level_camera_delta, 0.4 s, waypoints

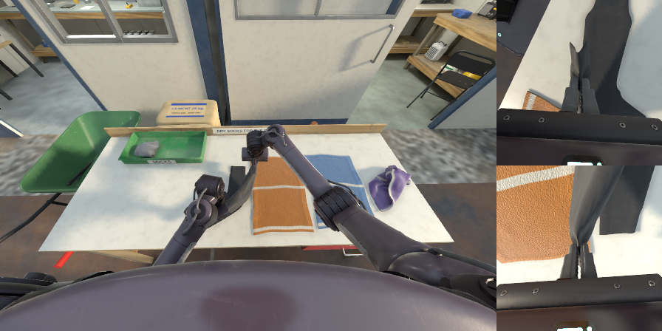R 30 639 472, 1 96 26, -100 1 3, 4. L -111 640 230, 0 100 0, -52 0 85, 4. Base. Head 0 54. Camera 1570, 0 81 58, 100 0 0

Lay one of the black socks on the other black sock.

R457551503503500500501 L456553503501501500501 B500500500
